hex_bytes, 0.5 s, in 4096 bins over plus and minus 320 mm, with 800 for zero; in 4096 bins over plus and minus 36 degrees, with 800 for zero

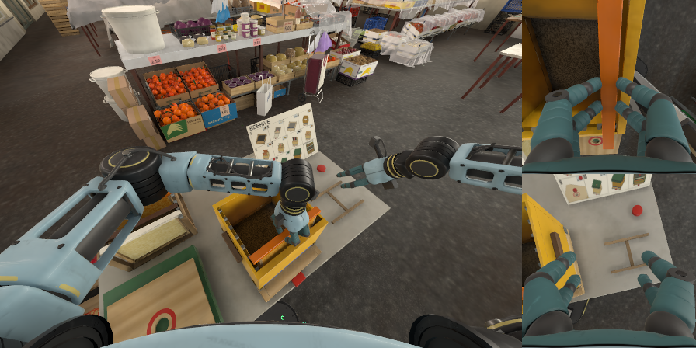R 309 442 359, -18 86 48, 94 0 34, 84, tips 19 -50 131, 19 50 131, -19 50 131, -19 -50 131. L 79 492 195, 4 100 -6, 59 -8 -80, 15, tips 19 15 129, 19 -15 130, -19 -15 130, -19 15 130. Base. Head 0 50. Camera 1520, 0 77 64, 100 0 0

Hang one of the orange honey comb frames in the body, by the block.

8008008008008008003E28008008008008008008008008008008008008007F18947F5809804FFF800800800800800800800800800800800800800800800800800
